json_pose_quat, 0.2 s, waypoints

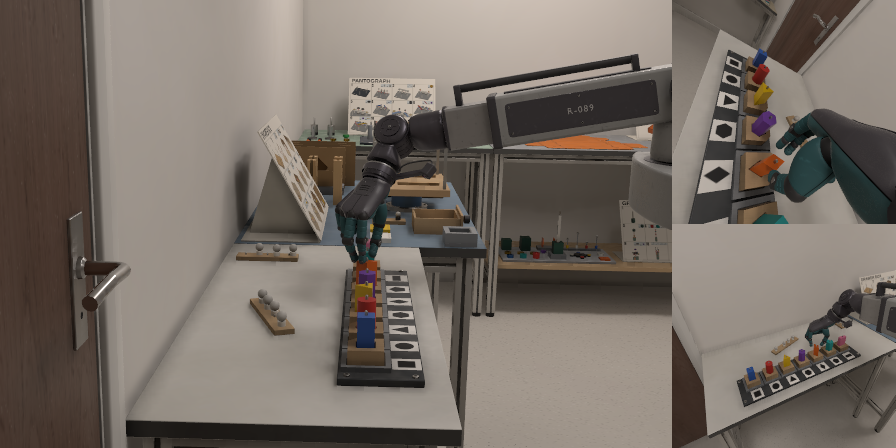R 621 2 103, 0 -1 -100, 55 83 0, 31, tips 15 24 122, 24 70 123, 6 70 123, -8 29 70, -17 30 62. Base. Camera 626 1568 504, 3 -98 -22, -100 -3 2
{"arm": {"position": [0.621, 0.002, 0.103], "rotation": [0.003, 0.288, 0.957, -0.003], "gripper": 0.031, "thumb": [0.015, 0.024, 0.122], "index": [0.024, 0.070, 0.123], "middle": [0.006, 0.070, 0.123], "ring": [-0.008, 0.029, 0.070], "little": [-0.017, 0.030, 0.062]}, "base": [0.000, 0.000, 0.000]}

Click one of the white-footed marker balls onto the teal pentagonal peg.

{"arm": {"position": [0.621, 0.002, 0.126], "rotation": [0.001, 0.288, 0.958, -0.001], "ring": [-0.008, 0.031, 0.076], "little": [-0.018, 0.032, 0.067]}, "base": [-0.001, 0.000, 0.000]}
